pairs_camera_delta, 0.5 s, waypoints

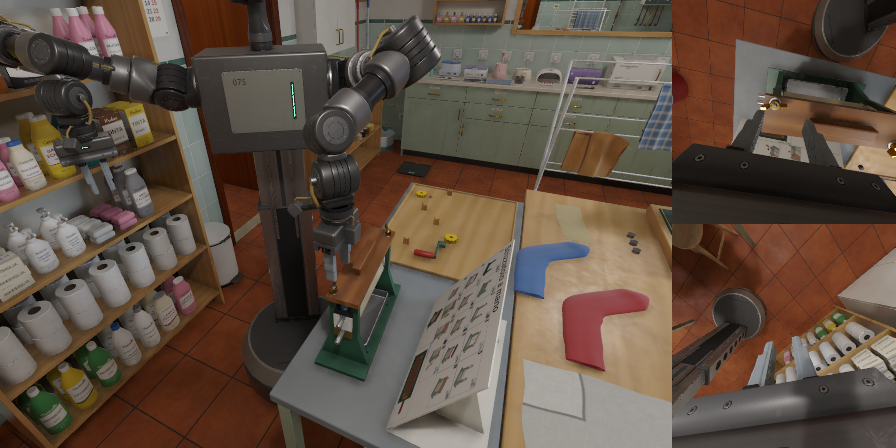R -561 -90 860, 2 83 55, -83 33 -46, 24. L 5 89 757, 3 84 54, 45 -50 74, 54. Base. Camera 1614, -3 -83 -55

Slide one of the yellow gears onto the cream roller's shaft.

R: position x=+1 y=-1 z=+1 rotation rx=+0.0 ry=+0.0 rz=+0.1 | L: position x=+55 y=-66 z=+34 rotation rx=+0.0 ry=-4.5 rz=-2.8 | base forward=+0 left=+0 turn_left=+0.1
